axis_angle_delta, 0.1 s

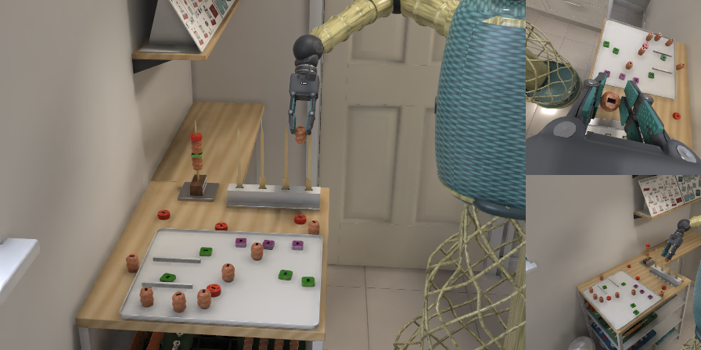R 562 -95 306, -4 62 -78, 100 8 1, 32. Base. Camera 213 1756 1049, 22 -88 -43, -97 -24 0

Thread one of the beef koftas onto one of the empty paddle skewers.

position: -0.4 -5.2 0.8; rotation: -0.19 0.10 0.98 2.5; gripper: 2.3
base: 0.0 0.0 0.0
